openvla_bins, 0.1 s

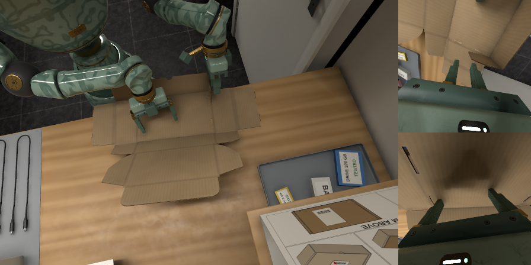R -137 -33 827, 19 63 75, 93 -37 7, 105. L 51 -144 755, 8 63 77, -19 -75 63, 27. Base. Camera 1578, -6 -33 -94

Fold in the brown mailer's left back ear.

124 127 129 128 126 124 244 132 143 127 126 125 115 90 128 128 128
